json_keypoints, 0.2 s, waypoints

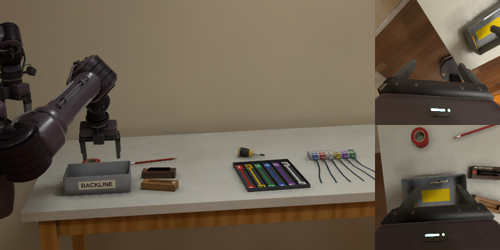R 644 114 97, 31 26 -92, 64 -77 0, 93. L 510 343 210, 0 0 -100, 0 -100 0, 110. Camera -708 -1218 654, 78 57 -24, 58 -81 -4
{"right": {"points": [607.5, 82.9, 206.8, 608.0, 157.4, 97.1, 680.8, 70.9, 96.8]}, "left": {"points": [510.5, 343.3, 330.1, 510.4, 278.1, 210.2, 510.3, 408.1, 210.0]}}

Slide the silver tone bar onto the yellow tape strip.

{"right": {"points": [608.5, 83.2, 202.8, 609.0, 157.7, 93.0, 681.8, 71.2, 92.8]}, "left": {"points": [509.8, 343.1, 326.0, 509.7, 278.0, 206.0, 509.7, 408.0, 205.9]}}
